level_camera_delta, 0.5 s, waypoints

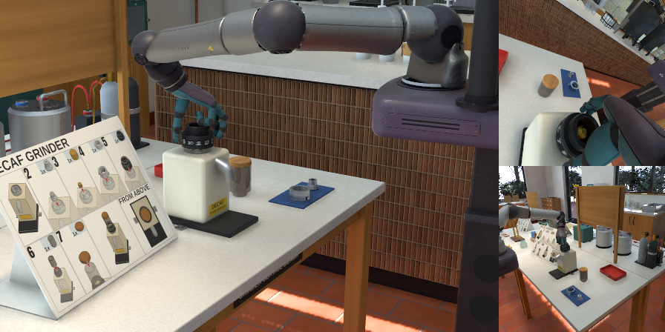R -116 467 1726, -1 100 2, 91 0 41, 87, tips 15 -4 124, 23 98 126, 7 98 125, -10 40 66, -21 39 60. Base. Camera 675, 0 30 95, 100 -1 0

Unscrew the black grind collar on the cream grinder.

R501499502499639501500t500500500m500500500r500500500l500500500 B500500500
